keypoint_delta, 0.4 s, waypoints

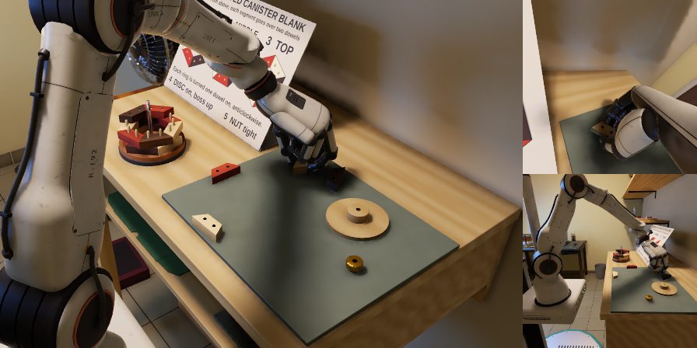R 97 628 956, 4 99 16, 97 0 -25, 21, tips 21 46 176, 33 89 178, 9 88 177, -14 61 79, -31 60 72. Base. Camera 661, 1 57 82, 100 -2 0

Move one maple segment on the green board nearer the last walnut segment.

R501490500495501500504501498t500497500i500503500m500503500r500500500l501500500 B500500500
